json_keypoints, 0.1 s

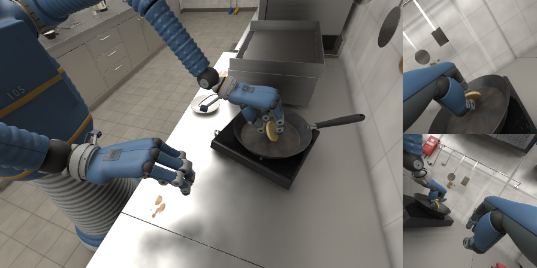R 773 -61 176, 59 17 -79, 76 23 61, 30, tips 26 46 198, 37 102 199, 8 103 199, -22 104 194. L 1002 264 106, 49 -2 -87, -87 3 -49, 0, tips 28 -57 197, 30 -91 199, 11 -72 101, -19 -69 90. Camera 972 -291 640, -31 63 -72, 93 35 -10
{"right": {"points": [702.4, -81.5, 270.9, 754.2, -66.7, 160.7, 792.3, -55.3, 191.7], "thumb": [26.2, 46.3, 197.7], "index": [36.7, 102.5, 199.3], "middle": [7.5, 102.7, 199.5], "ring": [-22.2, 103.6, 193.8]}, "left": {"points": [942.8, 266.2, 210.7, 993.0, 264.5, 101.3, 1010.4, 264.0, 111.1], "thumb": [27.8, -56.8, 197.0], "index": [30.1, -91.3, 199.0], "middle": [11.1, -71.7, 101.3], "ring": [-19.3, -68.6, 90.4]}}

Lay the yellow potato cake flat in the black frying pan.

{"right": {"points": [702.4, -81.4, 270.8, 754.2, -66.7, 160.7, 792.3, -55.3, 191.6], "thumb": [26.4, 45.9, 197.8], "middle": [7.6, 102.8, 199.5], "ring": [-22.2, 103.2, 193.7]}, "left": {"points": [948.6, 265.5, 220.3, 984.7, 264.6, 105.4, 1003.2, 264.1, 113.0], "thumb": [27.9, -54.9, 197.0], "index": [29.7, -93.7, 199.0], "ring": [-19.3, -68.6, 90.3]}}
